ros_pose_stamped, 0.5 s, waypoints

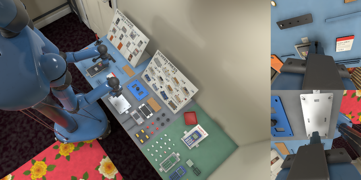R 367 -271 90, 0 0 -100, -99 -15 1, 0. L 473 37 29, 0 0 -100, -38 -93 0, 10. Base. Camera 151 -775 1407, 25 31 -92, 79 -62 0
right_pose: {position: {x: 0.3669, y: -0.2709, z: 0.0904}, orientation: {x: 0.760, y: -0.650, z: 0.000, w: 0.003}}
right_gripper: {position: 0.0000}
left_pose: {position: {x: 0.4729, y: 0.0373, z: 0.0292}, orientation: {x: -0.981, y: 0.192, z: 0.001, w: 0.002}}
left_gripper: {position: 0.0096}
base: {forward: 0.0000, left: 0.0000, turn_left: 0.000}

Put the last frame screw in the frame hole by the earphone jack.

right_pose: {position: {x: 0.3669, y: -0.2708, z: 0.0904}, orientation: {x: 0.759, y: -0.650, z: 0.000, w: 0.003}}
right_gripper: {position: 0.0004}
left_pose: {position: {x: 0.4726, y: 0.0368, z: 0.0367}, orientation: {x: -0.982, y: 0.187, z: -0.001, w: 0.002}}
left_gripper: {position: 0.0098}
base: {forward: -0.0001, left: -0.0006, turn_left: 0.000}
